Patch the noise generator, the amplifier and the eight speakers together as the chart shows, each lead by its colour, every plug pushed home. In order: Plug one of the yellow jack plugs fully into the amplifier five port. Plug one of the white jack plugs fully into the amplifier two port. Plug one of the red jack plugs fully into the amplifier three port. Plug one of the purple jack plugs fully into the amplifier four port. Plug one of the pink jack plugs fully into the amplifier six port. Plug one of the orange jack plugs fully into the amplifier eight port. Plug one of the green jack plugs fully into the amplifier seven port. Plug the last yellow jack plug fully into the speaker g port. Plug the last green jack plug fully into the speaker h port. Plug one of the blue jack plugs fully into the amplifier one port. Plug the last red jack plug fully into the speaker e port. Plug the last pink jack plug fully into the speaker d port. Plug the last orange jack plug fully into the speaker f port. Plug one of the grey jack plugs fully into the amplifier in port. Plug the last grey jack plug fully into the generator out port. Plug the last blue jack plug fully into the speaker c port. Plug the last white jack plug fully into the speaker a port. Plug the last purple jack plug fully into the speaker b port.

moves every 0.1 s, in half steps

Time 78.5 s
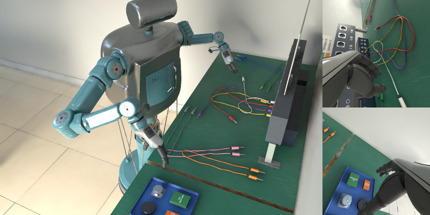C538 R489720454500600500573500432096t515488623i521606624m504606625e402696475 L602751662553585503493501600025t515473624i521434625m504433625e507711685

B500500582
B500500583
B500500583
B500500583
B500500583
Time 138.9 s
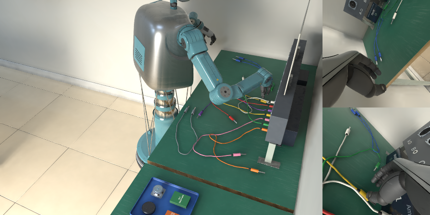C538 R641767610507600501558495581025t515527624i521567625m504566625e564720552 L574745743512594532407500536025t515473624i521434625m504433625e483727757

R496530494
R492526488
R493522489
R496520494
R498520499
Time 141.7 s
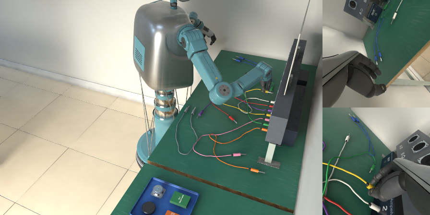C538 R636750603508600500557495582008t515536625i521558626m504558625e562712542 L574745743512594532407500536025t515473624i521434625m504433625e483726757

R453418425500494500500e453448442
R442446408500492500500e428472454
R436470395499492502500e412500472
R432482389499492502500
R431486387499492502500
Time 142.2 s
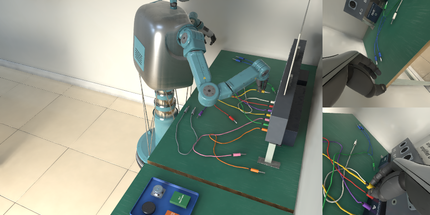C538 R621736579508600501551495586008t515536625i521558626m504558625e543707533 L574745743513594532407500536025t515473624i521434625m504433625e483726757

R431488387499492502500
R433488388500492500500
R435490388500492500500
R454498395497494501500
R485508409497494501500
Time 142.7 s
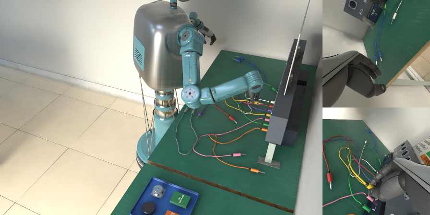C538 R605733551509600501545495589008t515536625i521558626m504558625e527709533 L574745743513594532407500536025t515473624i521434625m504433625e483726757

R513518430
R532522454
R529518474
R515508488
R503502497
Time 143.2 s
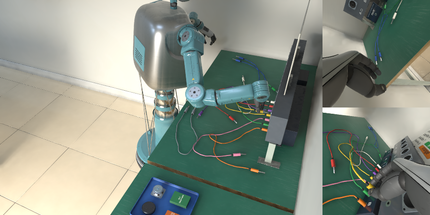C538 R610737540508600501543495590008t515536625i521558626m504558625e532707531 L574745743512594532407500536025t515473624i521434625m504433625e483726757

hold
hold
hold
R508500496501500503500
R513500494
R515500493501500503500
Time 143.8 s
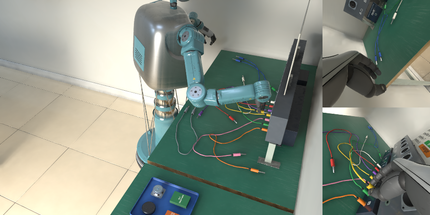C538 R611737539507600501544496590008t515536625i521558626m504558625e534706531 L574745743512594532407500536025t515473624i521434625m504433625e483726757

R515500495
R513498494
R512498496
R508500496
hold
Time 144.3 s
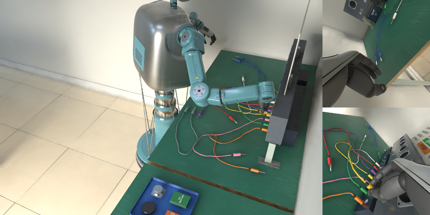C538 R615737538507600502544496590008t515536625i521558626m504558625e537704530 L574745743512594532407500536025t515473624i521434625m504433625e483726757

hold
hold
R508500496t503523492i499485494m501492497
R513500494t503523491i499484494
R515500495492500504500t503524491
R511500498485500507500m500492496
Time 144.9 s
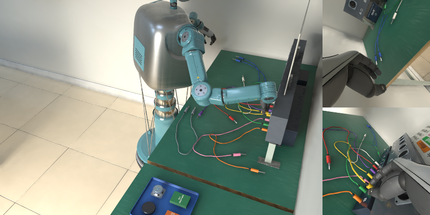C538 R616737537506600501544496590007t516536625i522558626m505558626e539703530 L574745743512594532407500536025t515473624i521434625m504433625e483726757

R511500500475500510500
R509500503469500514500
R509502505467500515500
R507502505470500512500
R503500503481500506500
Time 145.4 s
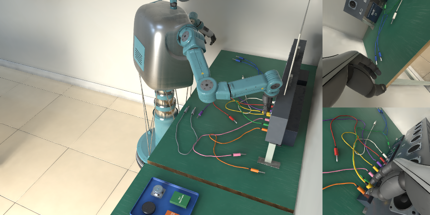C538 R618737537494597475542525587007t516536625i523558626m504558625e544696527 L574745743512594532407500536025t515473624i521434625m504433625e483726757

R502500501
hold
hold
R500500500t500512496i498492497m500496498
R500500500499500502500t501500500i500499500m500499500
Rt500499500i500501500m500501500
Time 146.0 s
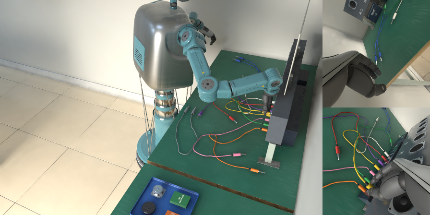C538 R618737537493596472542528586009t516535625i522558626m504558626e545695527 L574745743512594532407500536025t515473624i521434625m504433625e483727757

R498500499501500498500t500499500i501502500m500502500
R493502502502498490500t500499500i500502500m500502500
R485502505503496482500t500498500i500503500m500503500
R480502508502494473500t500495499i499505499m500504499e441538510
R478504509502492467500t499496499i499503499m500503499
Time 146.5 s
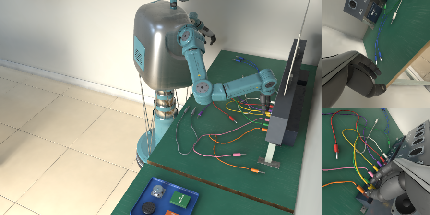C538 R616738538506596473543522588016t516532625i523562626m504562625e537700528 L574745743512594532407500536025t515473624i521434625m504433625e483727757

R476504508503494463500t499498500m500501500
R476504508503496463500t499500500i499500500
R476504508501496462500t500501500
R476506508501496464500
R479504505501498468500
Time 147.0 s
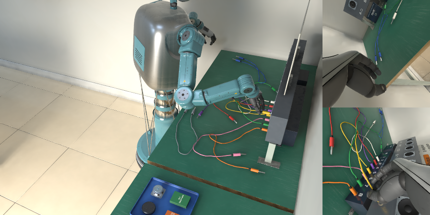C538 R611738541539589475544506590019t515530625i521564625m504563625e518714538 L574745743512594532407500536025t515473624i521434625m504433625e483727757

R483504504503500475500
R492502504501500485500
hold
hold
hold
hold
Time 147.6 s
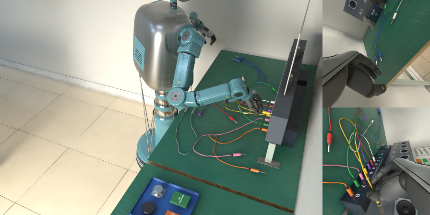C538 R609738541549584476544500590019t515530624i521564625m504563625e512718543 L574745743512594532407500536025t515473624i521434625m504433625e483727757

Rt500505500i500495500m500495500
hold
Rt500505500i500494500m500494500
Rt500505500i500494500m500494500
Rt500505500i500494500m500494500
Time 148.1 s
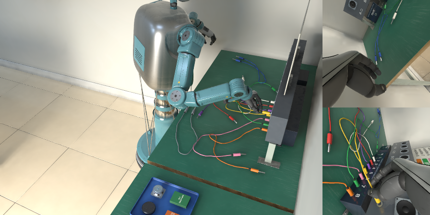C538 R609738541549584476544500590005t515536625i521557626m504556626e512718543 L574745743512594532407500536025t515473624i521434625m504433625e483727757

Rt500505500i500494500m500494500
Rt500505500i500493500m500494500
Rt500506500i500493499m500499500
Rt500508499i500493498m500500499
Rt500511496i499492497m500495497
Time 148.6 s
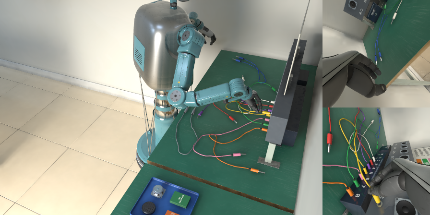C538 R609738541549584476544500590000t516538626i522553626m504552626e512718543 L574745743512594532407500536025t515473624i521434625m504433625e483727757

R505502498t500511496m500494498
R515502493
R524500488m501496499
R530502483
R535504481
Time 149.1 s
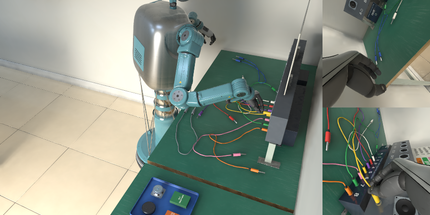C538 R612738540549584476543500590000t517539625i522552626m504550626e515717541 L573745743513594532407500536025t515473624i521434625m504433625e483727757

R540504479
R532504482
Ri498491497
Rt499512496
Rt499513496i498489496m500497500
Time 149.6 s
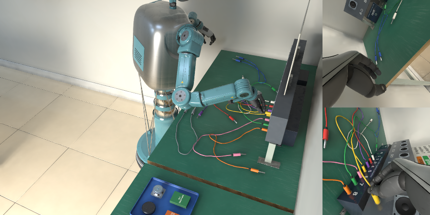C538 R614738540548585477543500590000t518540625i521553626m505548624e518717540 L573745743513594532407500536025t515473624i521434625m504433625e483727757

R524502481t499514496i499489496m500497500
Rt499514495i499488496
Rt499515494i499487495m500497499
Rt499516494
Rt499517494i499487495m500496499
Rt499518493
R521504484499502497500t498517493i499489495m500497499
R509502493500500500500t497507496i499498498m499503500
